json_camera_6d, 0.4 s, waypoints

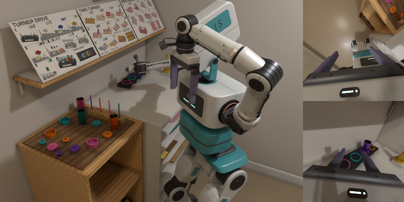R -153 -245 1988, -35 -9 93, 93 -18 33, 68. L 118 -31 999, 0 88 48, -42 -44 80, 128. Base. Camera 876, 0 -88 -48
{"right": {"position": [-0.153, -0.245, 1.988], "rotation": [-0.138, -0.979, -0.148, 0.928, -0.180, 0.325], "gripper": 0.068}, "left": {"position": [0.118, -0.031, 0.999], "rotation": [-0.910, 0.196, -0.366, -0.416, -0.438, 0.797], "gripper": 0.128}, "base": [0.000, 0.000, 0.000]}

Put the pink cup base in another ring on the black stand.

{"right": {"position": [-0.187, -0.205, 1.898], "rotation": [-0.226, -0.968, -0.106, 0.855, -0.250, 0.454], "gripper": 0.072}, "left": {"position": [0.118, -0.031, 0.998], "rotation": [-0.909, 0.196, -0.367, -0.416, -0.439, 0.797], "gripper": 0.128}, "base": [0.000, 0.000, 0.000]}
